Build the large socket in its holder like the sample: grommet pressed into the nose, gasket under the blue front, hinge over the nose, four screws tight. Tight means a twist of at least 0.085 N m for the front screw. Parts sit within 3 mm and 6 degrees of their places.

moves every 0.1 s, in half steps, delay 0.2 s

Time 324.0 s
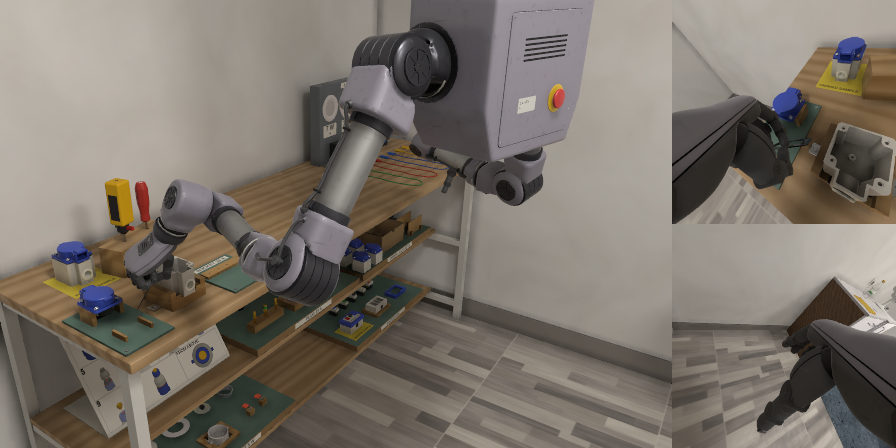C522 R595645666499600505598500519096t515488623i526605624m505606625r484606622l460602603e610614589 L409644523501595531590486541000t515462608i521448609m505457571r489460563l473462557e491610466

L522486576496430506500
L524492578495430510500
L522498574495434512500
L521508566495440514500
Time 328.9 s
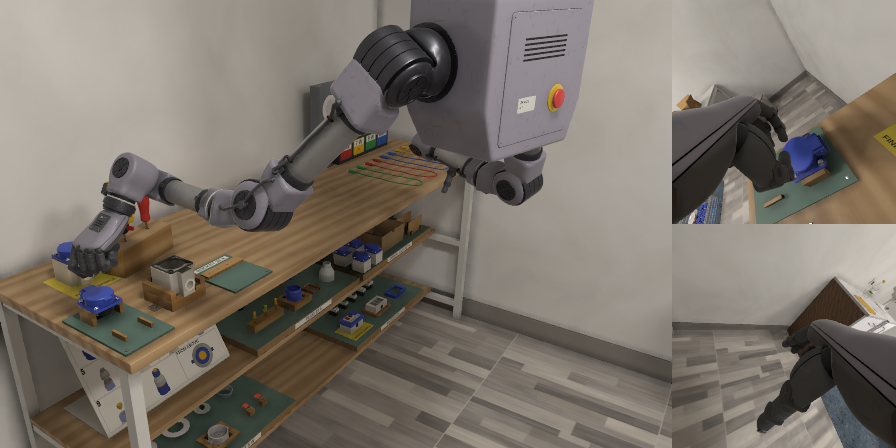C522 R595645666499600505598500519096t515488623i526605624m505606625r484606622l460602603e610614589 L379643519500600500557500582004t515467608i522440609m505457574r489460566l473462559e467596503

hold
Li500500501
Lt500503504i500495506m500500504
Lt500515513i501482515m500495522
Lt500530516i503465515m500473543
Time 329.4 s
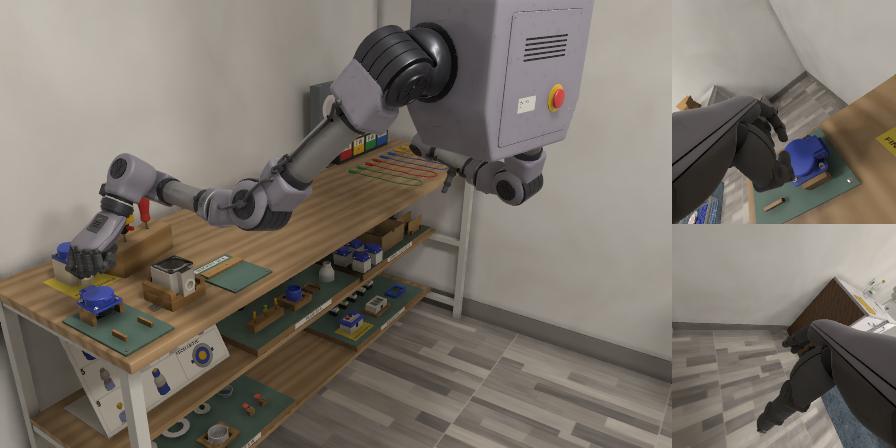C522 R595645666499600505598500519096t515488623i526605624m505606625r484606622l460602603e610614589 L379643519500600501557500582005t515467608i522439610m505457574r489460566l473462559e467597503

Lt500537511i503465509m500448545
Lt500530502i502474500m500445527
Lm500462508
Lm500483500
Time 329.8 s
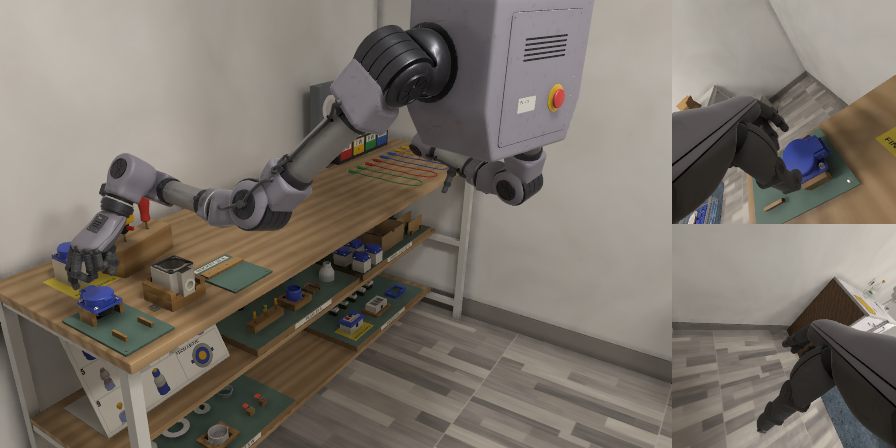C522 R595645666499600505598500519096t515488623i526605624m505606625r484606622l460602603e610614589 L379643519499600501557500582075t515502625i525402626m505421623r489460566l473462559e467597503

hold
hold
hold
hold
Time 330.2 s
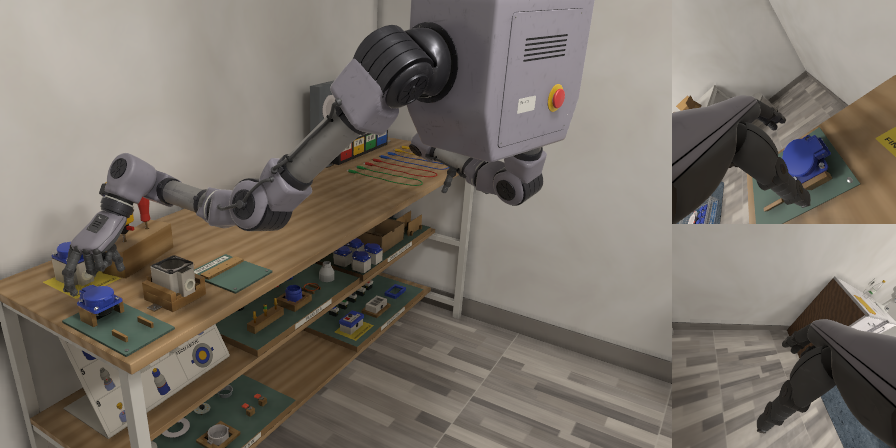C522 R595645666499600505598500519096t515488623i526605624m505606625r484606622l460602603e610614589 L379643519499600501557500582096t515511623i526395624m505394626r489460566l473462559e467597503

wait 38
L500502500t500499501
L500514500498502500500t500490502i500503501m500503500
L500526498t500488502i499507501m500507500
L500534498t500486501i499510501m500510500
L500532498t500496500i499510500m500511500
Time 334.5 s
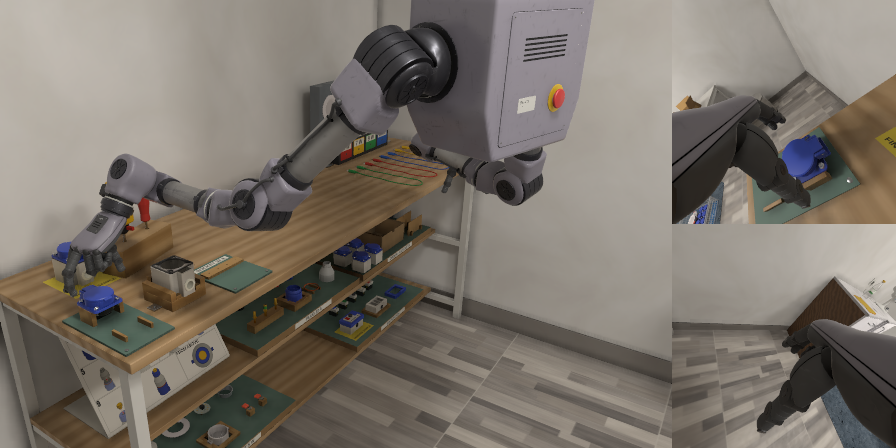C522 R595645666499600505598500519096t515488623i526605624m505606625r484606622l460602603e610614589 L379644519500600500557500582096t515507624i526396625m505396626r489460566l473462559e467597504

L500532498t500498500i499509500m500510500
L500528500t500498500i500503500m500504500
L500518500t500499500i500499500m500500499
Lt501488500i500504500m500504499r500500499l500500499
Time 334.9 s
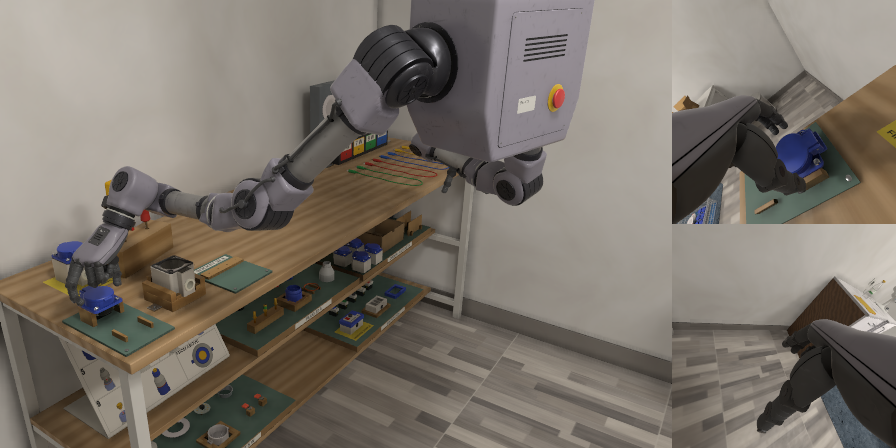C522 R595645666499600505598500519096t515488623i526605624m505606625r484606622l460602603e610614589 L379651518500600500557501582075t515498625i524409626m505409626r489460566l473462559e468597505

Lt500501500i500500499m500501500r500500501l500501500
Lt500498500i500501500m500503500
Li500499500r500500501
Lt500498499i500505500m500505500
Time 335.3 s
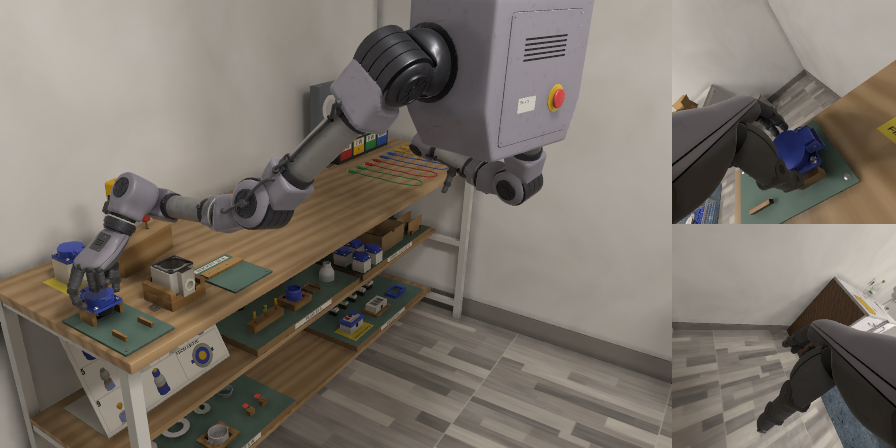C522 R595645666499600505598500519096t515488623i526605624m505606625r484606622l460602603e610614589 L379653519500600500558501582068t515493625i524411625m505411625r489460566l473462559e468597505

Lt500498500i500504500m500505501
Lt500497500i500504500m500505501
Lt500496500i500505500m500505500
Lm500505500
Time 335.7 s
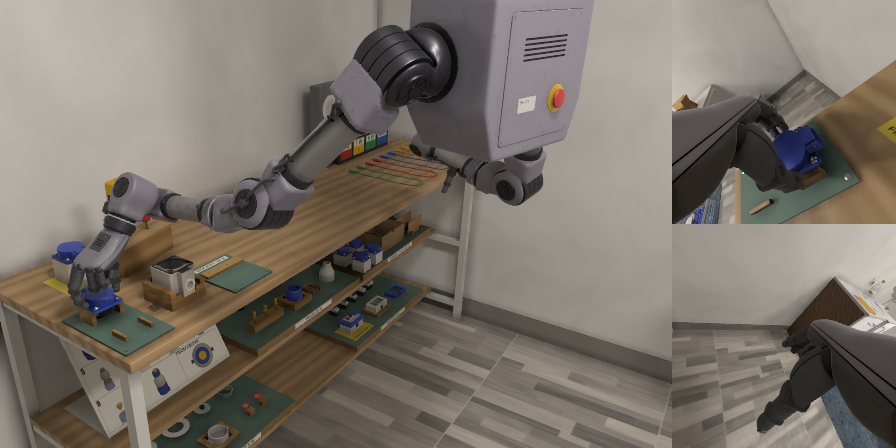C522 R595645666499600505598500519096t515488623i526605624m505606625r484606622l460602603e610614589 L379652518500600500557501582062t515492625i524414625m505416626r489460566l473463559e468597505

Lt500496500i500505500m500506500
Lt500501500i500505500m500502500
Li500505500m500500499
Lt500499500i500500499m500501499
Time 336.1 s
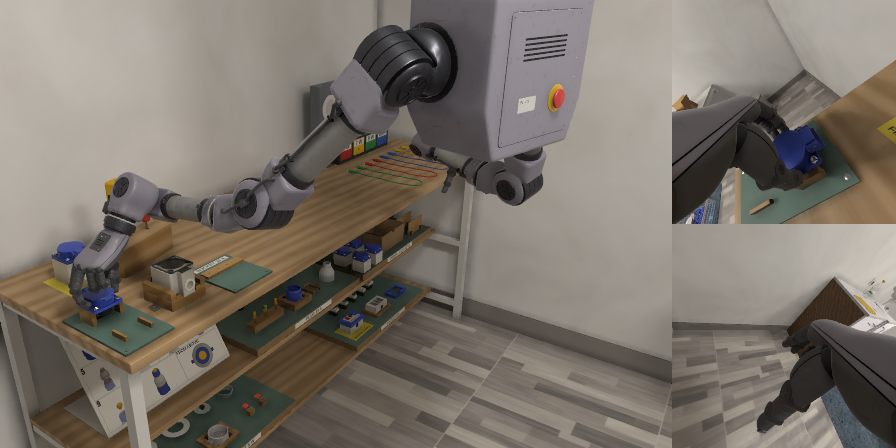C522 R595645666499600505598500519096t515488623i526605624m505606625r484606622l460602603e610614589 L379653518500600500557501582055t515490625i524419625m505420626r489460566l473463559e468597505

Lt500490500i500502500m500505499r500500499l500499499
Lt501481498i500505499m500509498r500500497l500500498
L500500500t501478497i499509499m500511498l500500497
Li499510499r500500497
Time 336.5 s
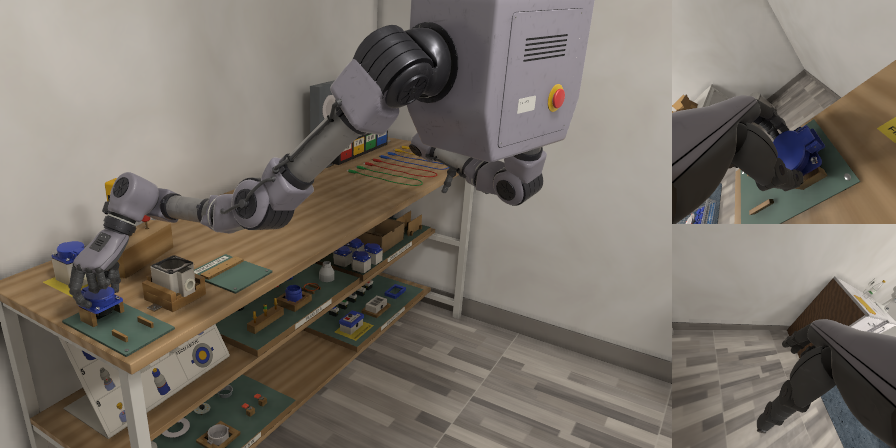C522 R595645666499600505598500519096t515488623i526605624m505606625r484606622l460602603e610614589 L379653519500600500558501582053t515488625i523420625m505421625r489460565l473462558e468597505

Lt501480497i499511499m500513497r500500497l500500498
Lr500500497l500500498
Lr500500497l500500498
L500496500500502500500
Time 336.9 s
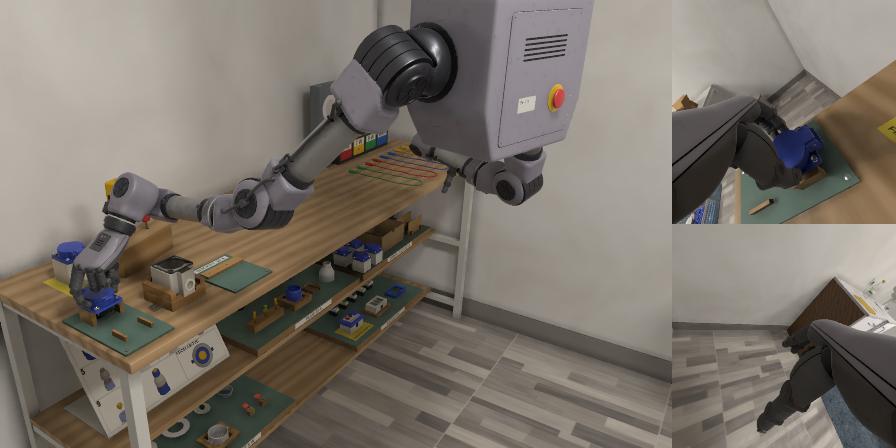C522 R595645666499600505598500519096t515488623i526605624m505606625r484606622l460602603e610614589 L379653518500600500557501582051t515487624i523421625m505422625r489460561l473463556e468597505

L500480500500510500500r500499497l500499498
L500460500500520500500
L500450500500542500500
L504448502500564500500r500499498l500499498
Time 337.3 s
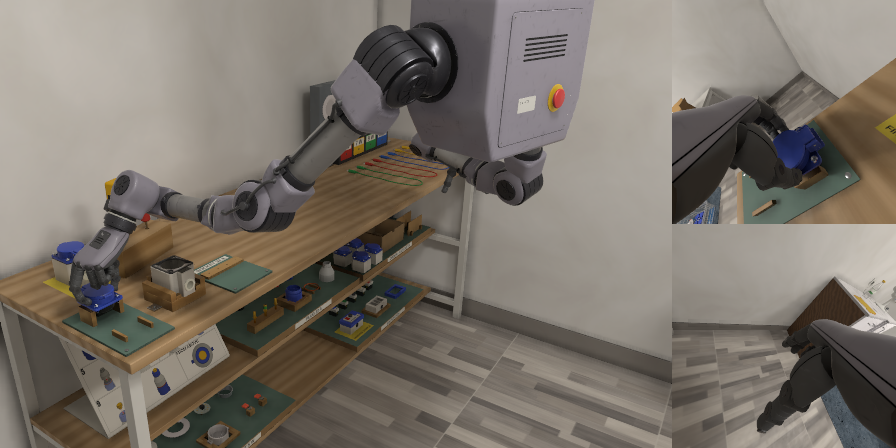C522 R595645666499600505598500519096t515488623i526605624m505606625r484606622l460602603e610614589 L379649519499600500563501578051t515487624i523421625m505422625r488459558l473462553e469598502

L513452509500576500500
L523454516500580500500
L529460520502582500500
L530464522502580500500r500499500l500499499
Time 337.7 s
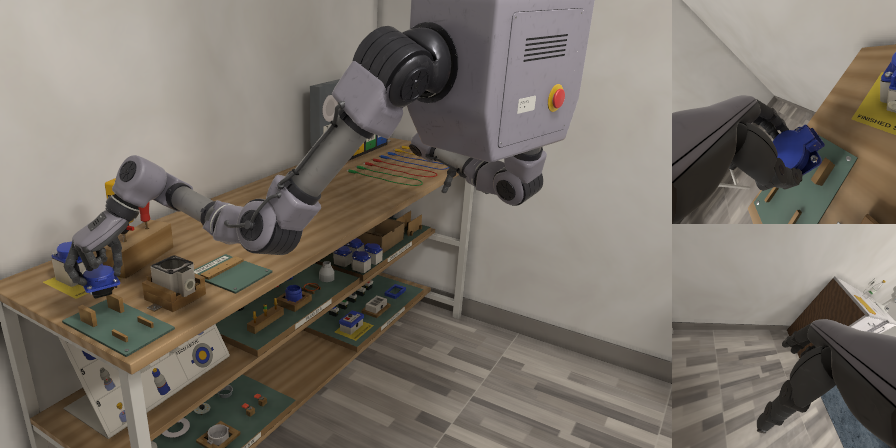C522 R595645666499600505598500519096t515488623i526605624m505606625r484606622l460602603e610614589 L381639520499600499592501538051t515487624i523421625m505422625r488458556l472461551e473603486

L530468522500580500500
L530472524500582498500
L532478525502580498500
L532482525502580498500
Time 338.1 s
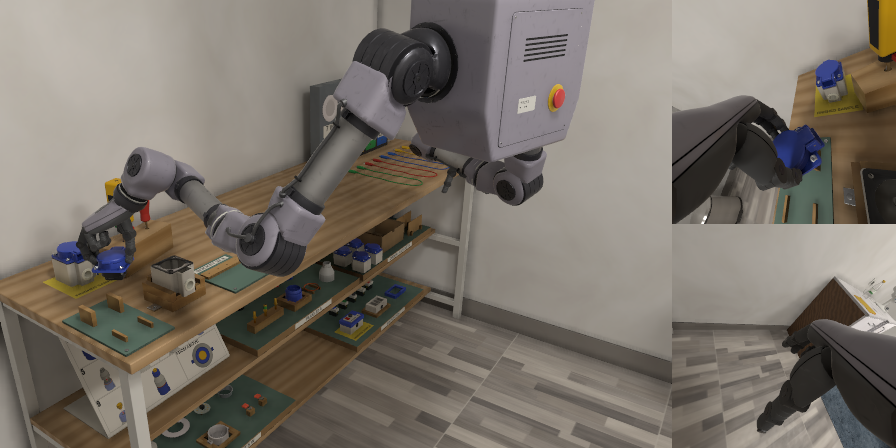C522 R595645666499600505598500519096t515488623i526605624m505606625r484606622l460602603e610614589 L388632525499600499598501482051t515487624i523421625m505422625r488457556l472460550e474602470

L534486525502580498500
L532488525502580498500
L532492525502578498500
L532494525502580498500
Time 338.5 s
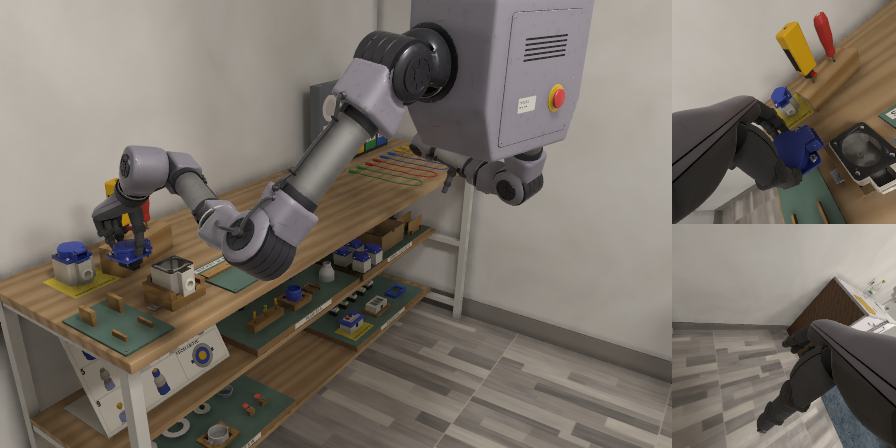C522 R595645666499600505598500519096t515488623i526605624m505606625r484606622l460602603e610614589 L394630530499600500578500437051t515487624i523421625m505422625r488457556l472460550e472597460

L532496525502580498500
L530496524502580500500
L530498526502582500500
L532500527500580498500
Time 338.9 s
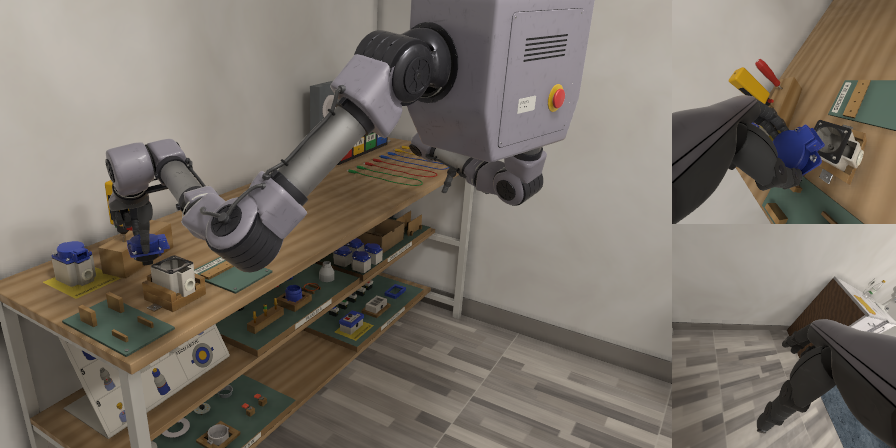C522 R595645666499600505598500519096t515488623i526605624m505606625r484606622l460602603e610614589 L402629535499600500525500403051t515487624i523421625m505422625r488457556l472460550e466590457

L534504527500580498500
L532508527500578498500
L526512522500572498500
L519516515498558498500
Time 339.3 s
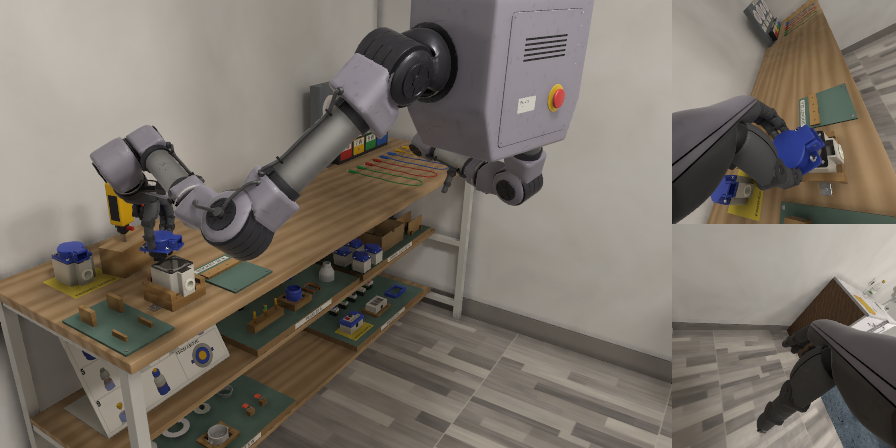C522 R595645666499600505598500519096t515488623i526605624m505606625r484606622l460602603e610614589 L409630540499600501470500405051t515487624i523421625m505422625r488457556l472460550e462592470

L509524509498536500500
L504530502498518500500
L500522498
L500510500
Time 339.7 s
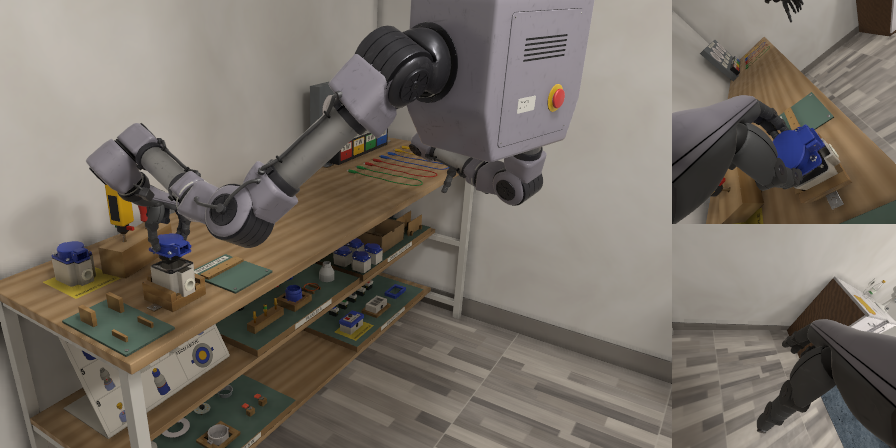C522 R595645666499600505598500519096t515488623i526605624m505606625r484606622l460602603e610614589 L411634542500600500443500418051t515487624i523421625m505422625r488457556l472460550e462593481

hold
hold
hold
hold
L498502502502502500500
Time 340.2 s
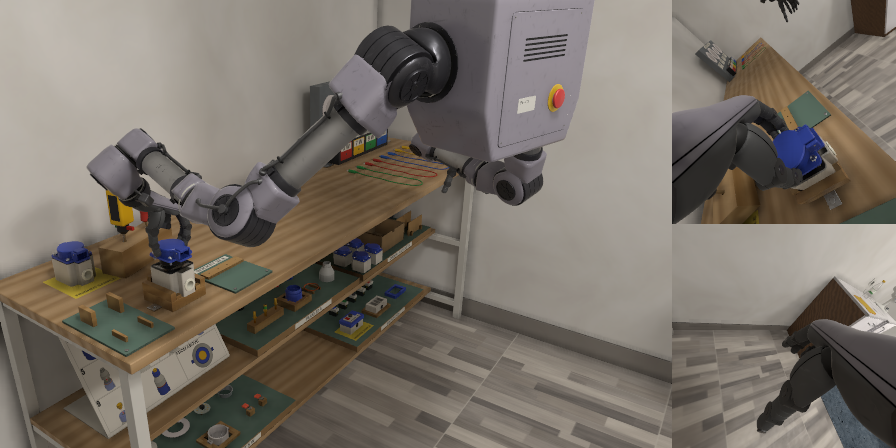C522 R595645666499600505598500519096t515488623i526605624m505606625r484606622l460602603e610614589 L411636542500600500443500418051t515487624i523421625m505422625r488457556l472460550e462593482

L498504504504504500500
L500508506502504500500
L500510504
L500512500500502500500
L500510498
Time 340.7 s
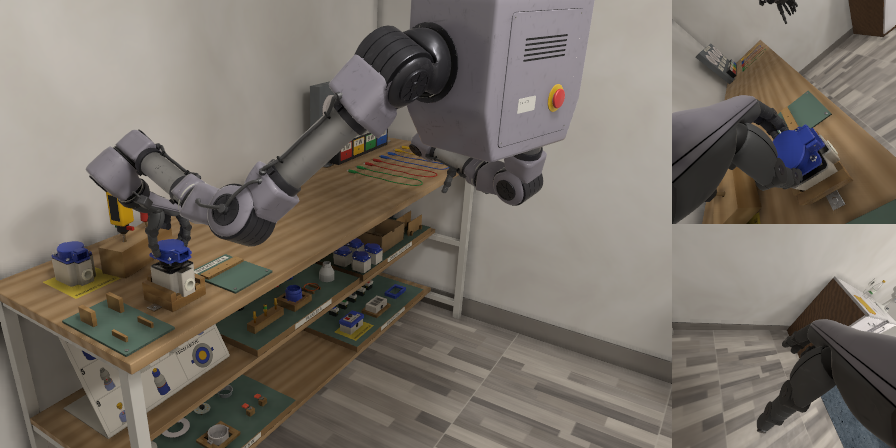C522 R595645666499600505598500519096t515488623i526605624m505606625r484606622l460602603e610614589 L411637543500600501441501419051t515487624i523421625m505422625r488457556l472460550e462594483

L500510498
L500510500
L500510500
L500510500
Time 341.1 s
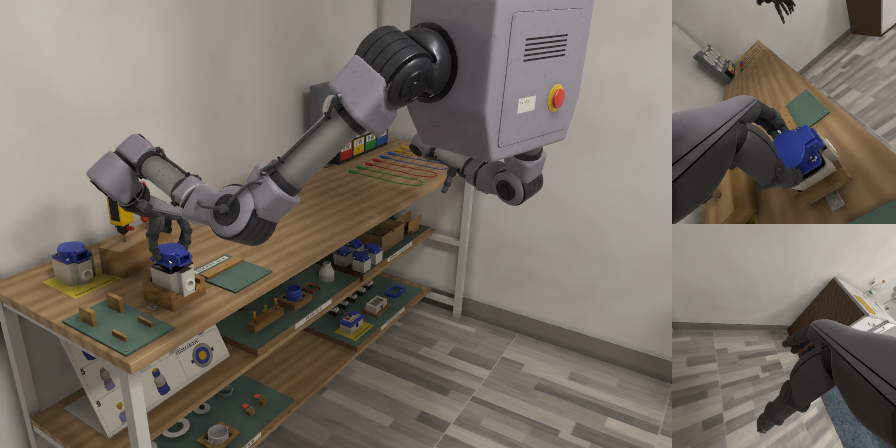C522 R595645666499600505598500519096t515488623i526605624m505606625r484606622l460602603e610614589 L411639543500600501441501420051t515487624i523421625m505422625r488457556l472460550e462594484

L500510500
L500510500
L500498500
hold
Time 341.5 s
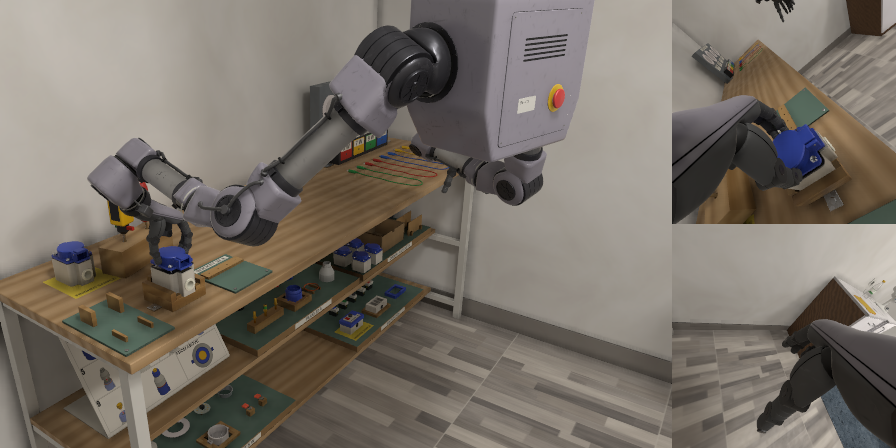C522 R595645666499600505598500519096t515488623i526605624m505606625r484606622l460602603e610614589 L411641543500600501441501420050t515487624i523422625m505422625r488457556l472460550e463594484

L500498500
hold
hold
hold
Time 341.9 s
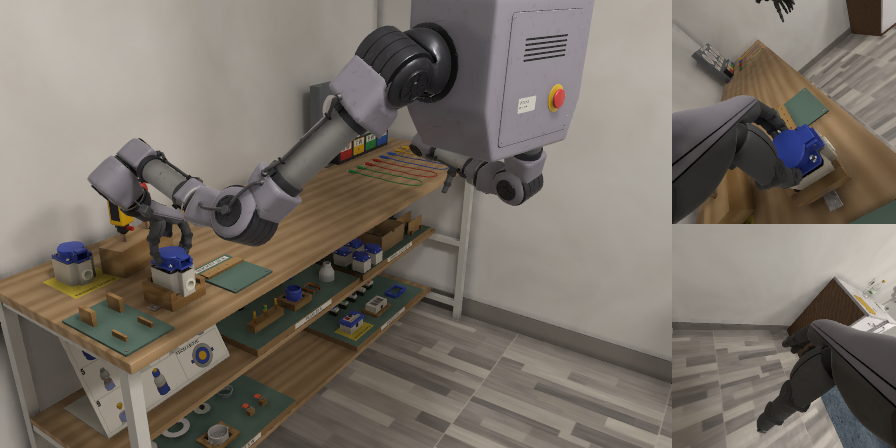C522 R595645666499600505598500519096t515488623i526605624m505606625r484606622l460602603e610614589 L411641543500600501441501420050t515487624i523422625m505422625r488457556l472460550e463594484

L500494500
L500488502
hold
hold
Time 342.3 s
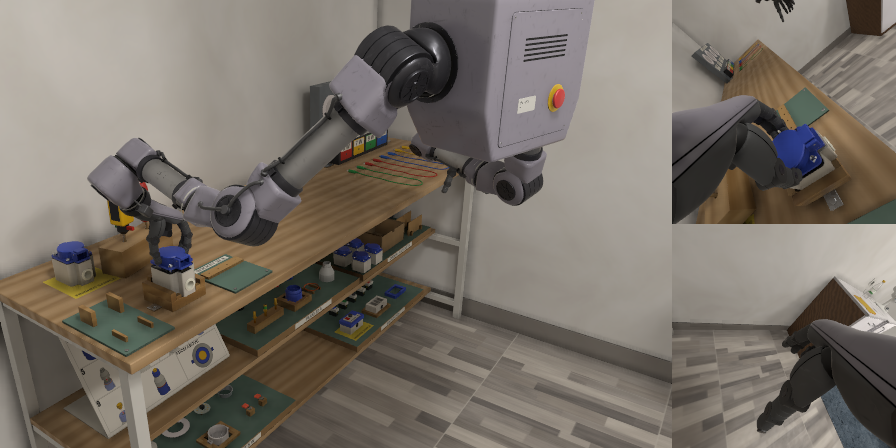C522 R595645666499600505598500519096t515488623i526605624m505606625r484606622l460602603e610614589 L411640543500600501441501420050t515487624i523422625m505422625r488457556l472460550e462594484

hold
hold
hold
hold
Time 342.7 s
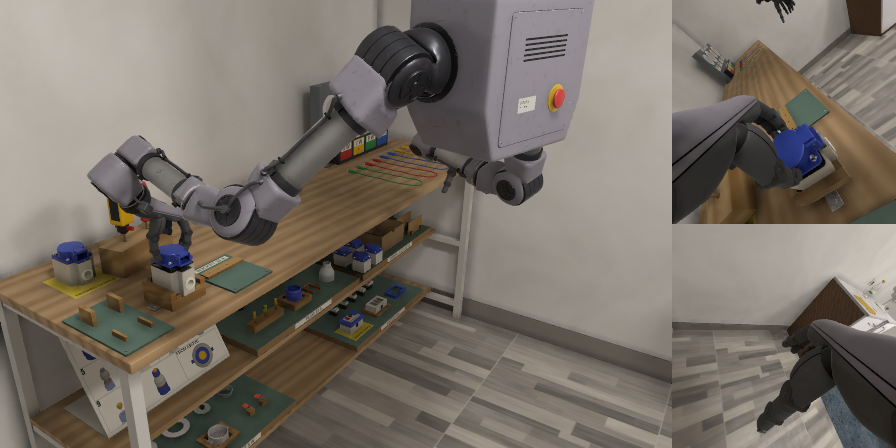C522 R595645666499600505598500519096t515488623i526605624m505606625r484606622l460602603e610614589 L411639543500600501441501420050t515487624i523422625m505422625r488457556l472460550e462594484

L500500500500502500500
L500502500
L498504500
L498504500
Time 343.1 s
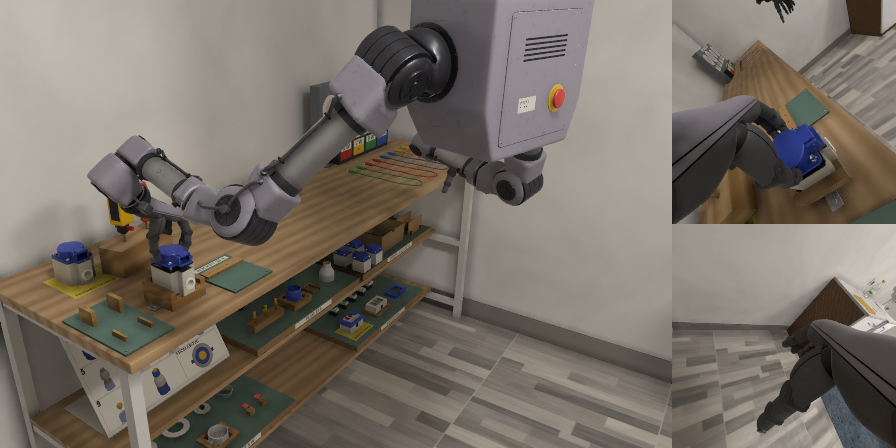C522 R595645666499600505598500519096t515488623i526605624m505606625r484606622l460602603e610614589 L411640543500600501440501420050t515487624i523422625m505422625r488457556l472460550e462594484

L500504502
L500504500
L502504500
hold
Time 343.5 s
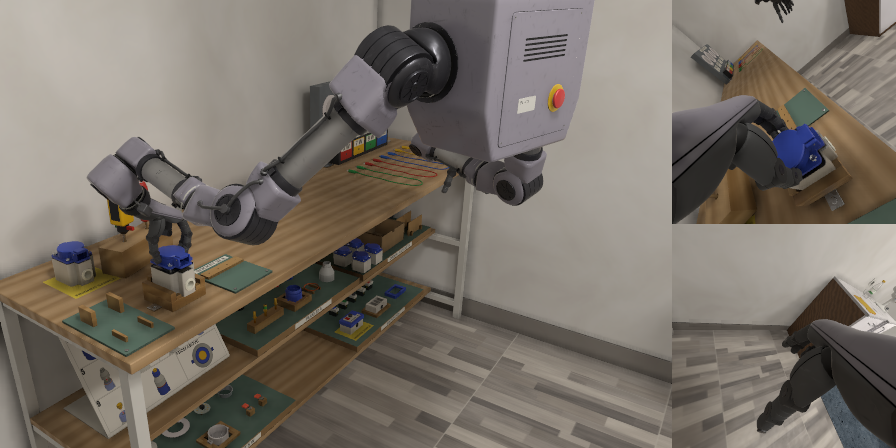C522 R595645666499600505598500519096t515488623i526605624m505606625r484606622l460602603e610614589 L411641543500600501440501420050t515487624i523422625m505422625r488457556l472460550e462594485

L500504500
L500506500
hold
L500500500
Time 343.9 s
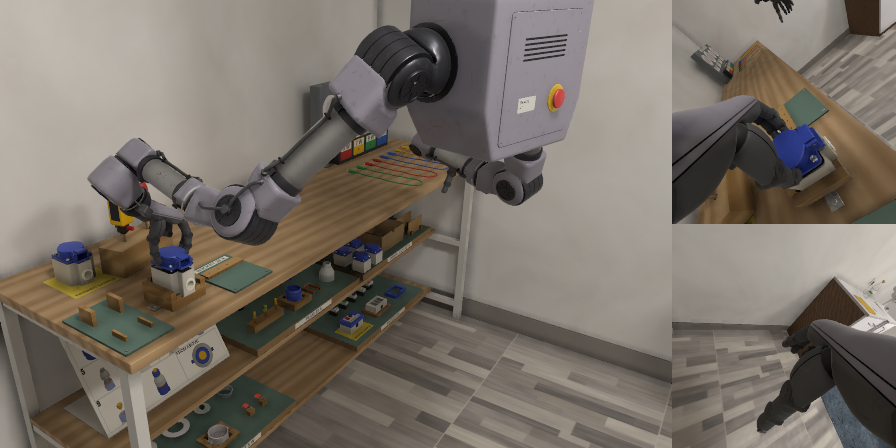C522 R595645666499600505598500519096t515488623i526605624m505606625r484606622l460602603e610614589 L411641543500600501440501420050t515487624i523422625m505423625r488457556l472460550e463594485

hold
hold
hold
hold
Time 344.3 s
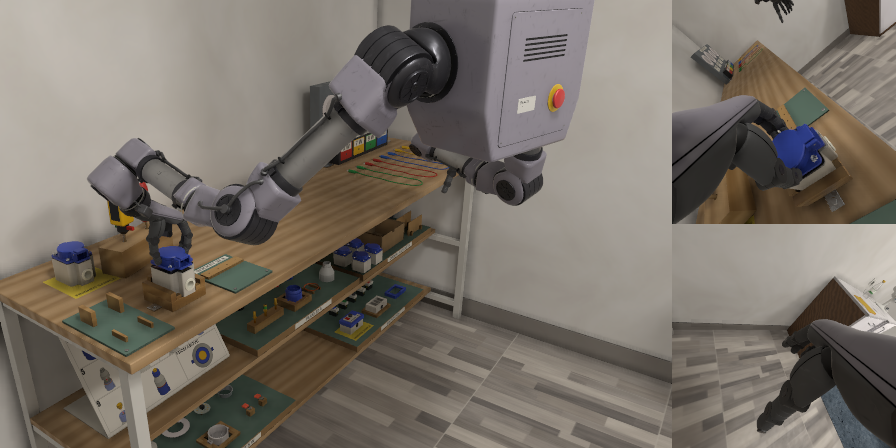C522 R595645666499600505598500519096t515488623i526605624m505606625r484606622l460602603e610614589 L411641543500600501440501420050t515487624i523422625m505423625r488457556l472460550e462594485

hold
L502500498
L500500498
hold
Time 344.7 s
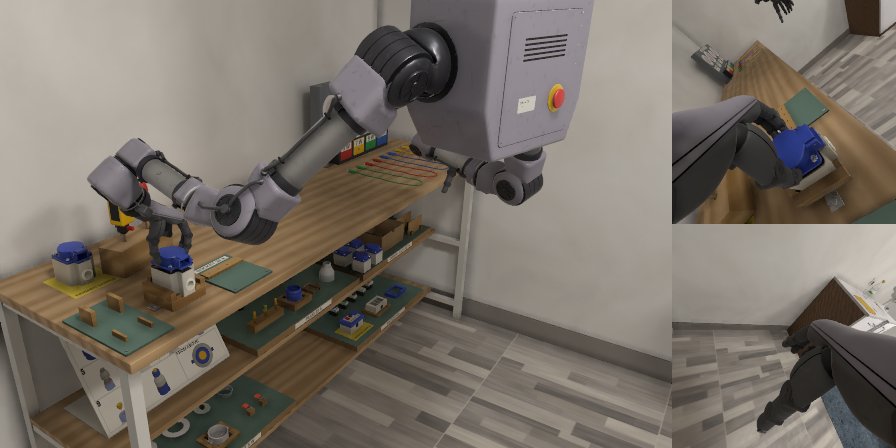C522 R595645666499600505598500519096t515488623i526605624m505606625r484606622l460602603e610614589 L411641543500600501440501420050t515487624i523422625m505423625r488457556l472460550e462594485

hold
hold
L500502498
hold
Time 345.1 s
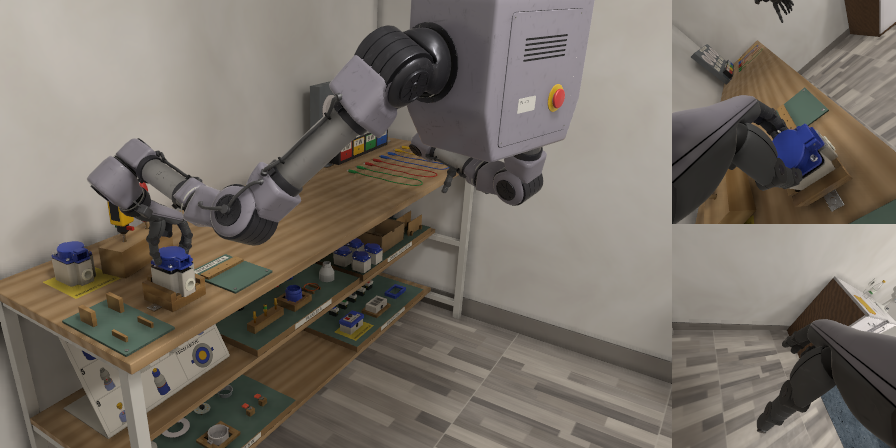C522 R595645666499600505598500519096t515488623i526605624m505606625r484606622l460602603e610614589 L411641543500600501440501420050t515487624i523422625m505423625r488457556l472460550e462594485

hold
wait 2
L502500500
hold
hold
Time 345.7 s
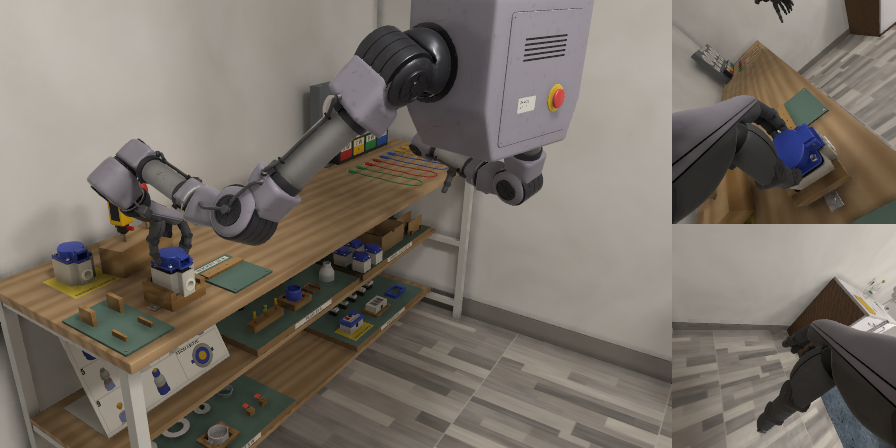C522 R595645666499600505598500519096t515488623i526605624m505606625r484606622l460602603e610614589 L411641543500600501440501420050t515487624i523422625m505423625r488457556l472460550e463594485

hold
Lt502480497
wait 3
L504502500
hold
L504502500
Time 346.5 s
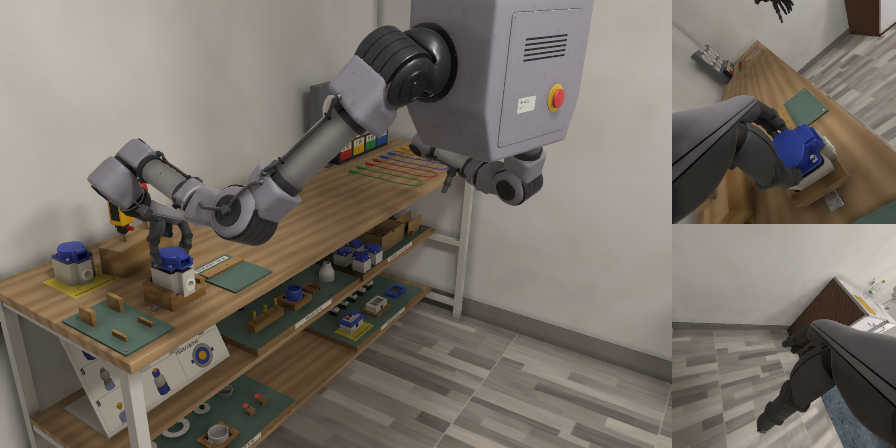C522 R595645666499600505598500519096t515488623i526605624m505606625r484606622l460602603e610614589 L411641543500600501440501420050t515487624i523422625m505423625r488457556l472460550e463594485

hold
L504502500
hold
hold
hold
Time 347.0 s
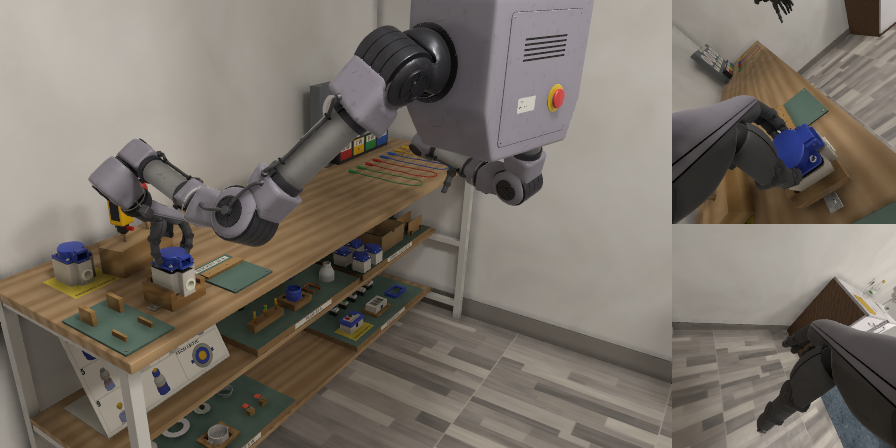C522 R595645666499600505598500519096t515488623i526605624m505606625r484606622l460602603e610614589 L412641543500600501440501420050t515487624i523422625m505423625r488457556l472460550e463595484

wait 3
L500502500
hold
L498502498
L498502498
L498502498
L498502498
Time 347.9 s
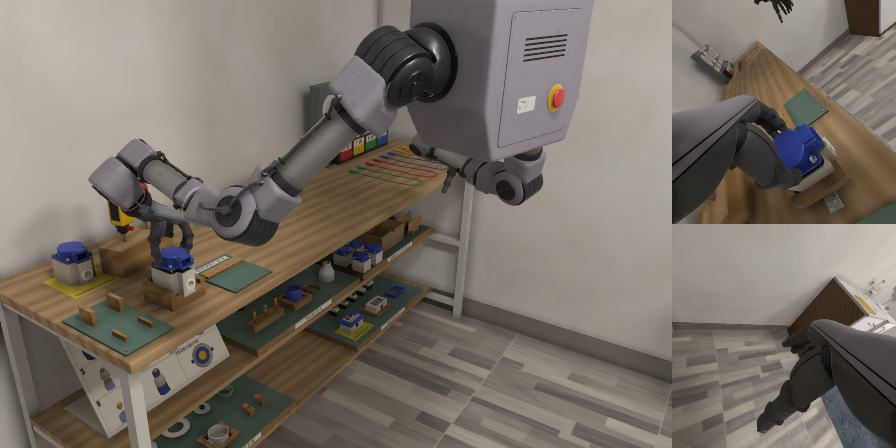C522 R595645666499600505598500519096t515488623i526605624m505606625r484606622l460602603e610614589 L411641543500600501440501420050t515487624i523422625m505423625r488457556l472460550e463595484

L496502498
L496502498
hold
hold
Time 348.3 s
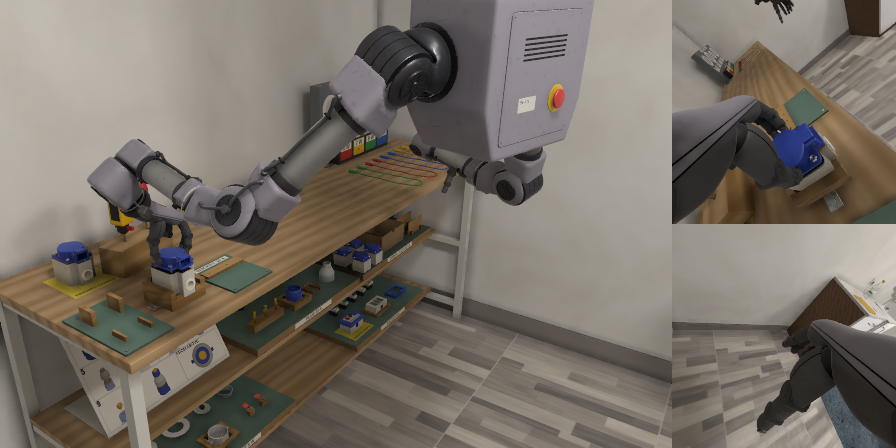C522 R595645666499600505598500519096t515488623i526605624m505606625r484606622l460602603e610614589 L411641543500600501440501420050t516487624i523422625m505423625r488457556l472460550e462594485

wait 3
L498502498502500500500
hold
L498502498504502498500
L498502498504502498500
L498502500504502498500
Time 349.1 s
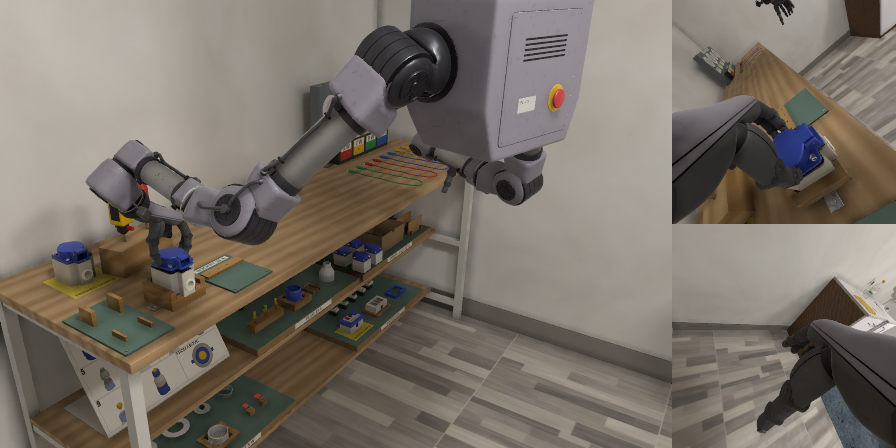C522 R595645666499600505598500519096t515488623i526605624m505606625r484606622l460602603e610614589 L411641543501600503440503420050t516487624i523422625m505423625r488457556l472460550e462594484

L498502500502500498500
L498502500504502498500
L500502500504502498500
L500500500
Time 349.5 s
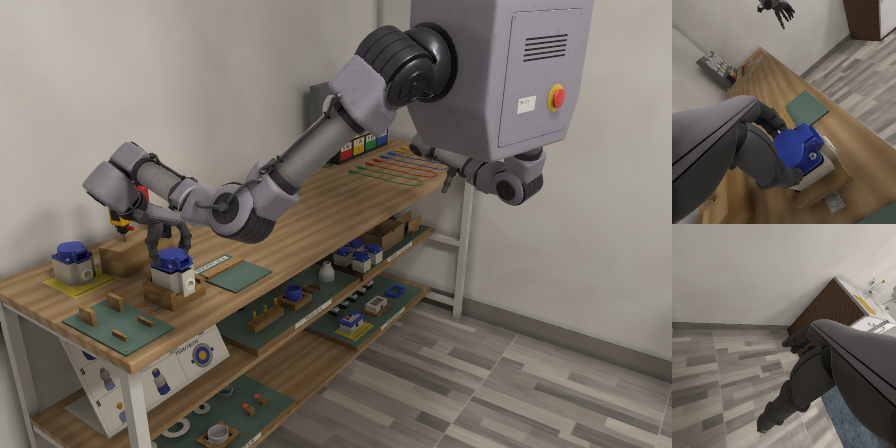C522 R595645666499600505598500519096t515488623i526605624m505606625r484606622l460602603e610614589 L411642543503600505439506421050t516487624i523422625m505423625r488457556l472460550e461593484

L500500500
hold
hold
Lt500490499i500505500m500506499
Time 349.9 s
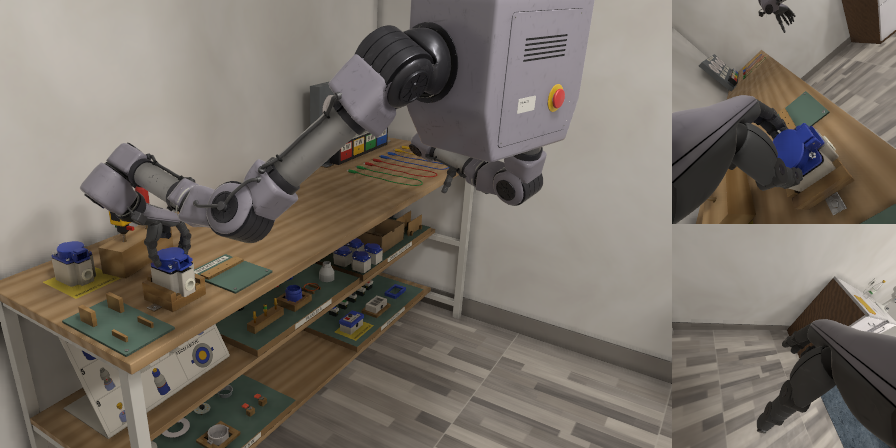C522 R595645666499600505598500519096t515488623i526605624m505606625r484606622l460602603e610614589 L411642543504600507438508422050t516487624i523422625m505423625r488457556l472460550e461593484

L500502500t500501500i500501500m500501500
Li500499500m500499500
hold
Lt501500500i500499500m500499500
Lt500501500i500499500m500499500
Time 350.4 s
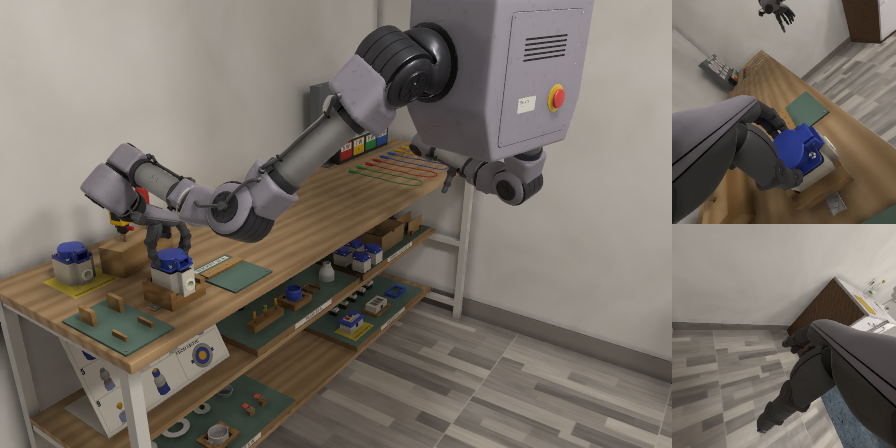C522 R595645666499600505598500519096t515488623i526605624m505606625r484606622l460602603e610614589 L411642543504600507438508422054t516489624i523420625m505421625r488457556l472460550e461593484

Lt500505500i501495500m500495500
Lt499508500i501492500m500489500r500502504l500501504
Lr500503506l501502506
Lt500502500m500495500r500503507l501502507
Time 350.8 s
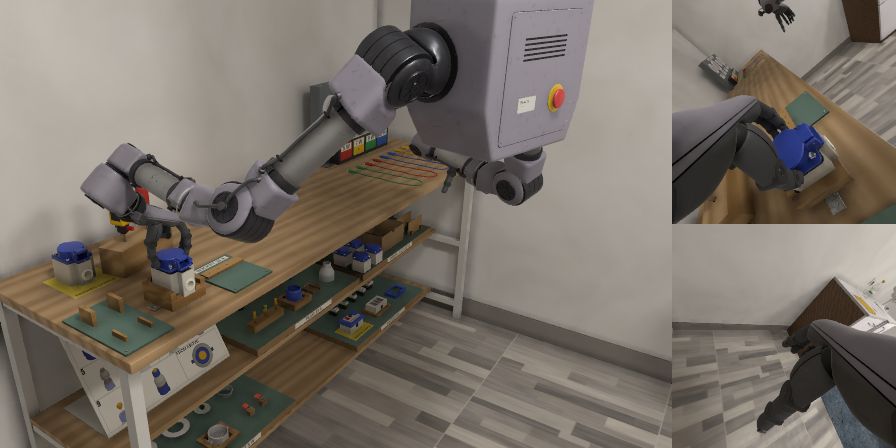C522 R595645666499600505598500519096t515488623i526605624m505606625r484606622l460602603e610614589 L411642543504600507438508422063t515493624i524415625m505416625r488458557l472460551e461593484

Lt500499500r500501506
Lm500501500l500500503
L500486500
L500462500r500500501
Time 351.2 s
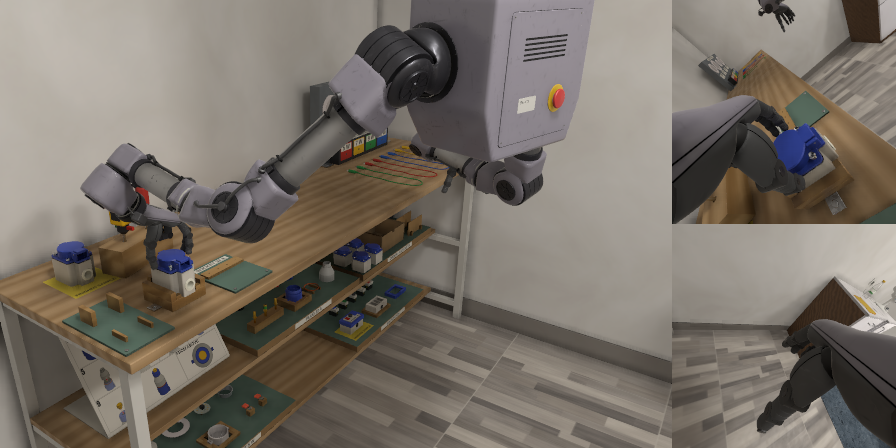C522 R595645666499600505598500519096t515488623i526605624m505606625r484606622l460602603e610614589 L411642543504600507438508422069t515495624i524412625m505411625r489460565l473462558e461593484

L494436506496490500500
L483414519488474497500
L469402534480454496500
L458402545476438498500
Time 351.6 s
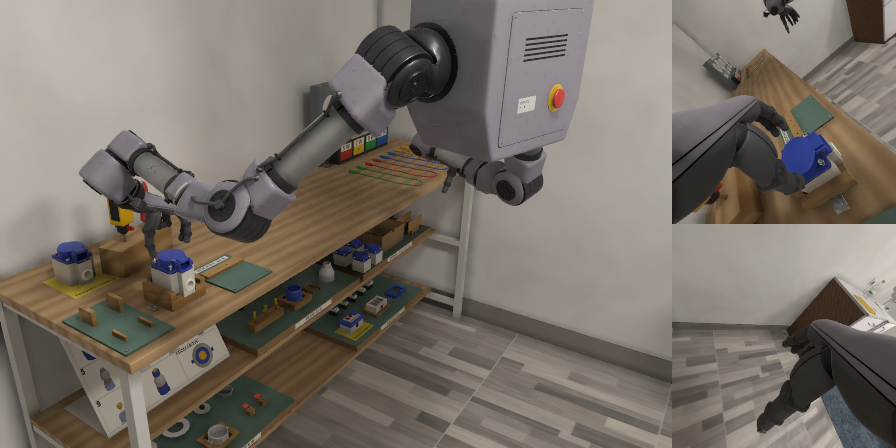C522 R595645666499600505598500519096t515488623i526605624m505606625r484606622l460602603e610614589 L409631544504600504445505417069t515495624i524412625m505411625r489460566l473462559e459591483

L452412551474428498500
L450424552476422498500
L448434556478420500500
L446442556482418503500
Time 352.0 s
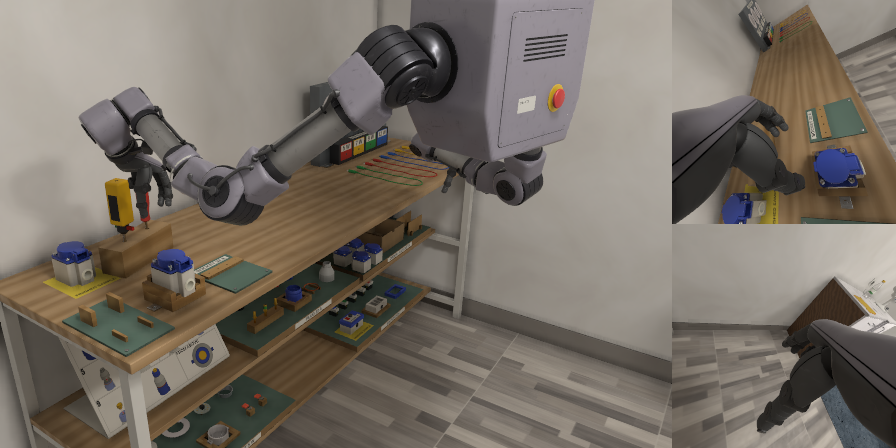C522 R595645666499600505598500519096t515488623i526605624m505606625r484606622l460602603e610614589 L400612553508599489490490401069t515495624i524412625m505411625r489460566l473462559e456586495

L444452554488418505500
L444462554491418507500
L444474556497418512500
L443488558501420516500
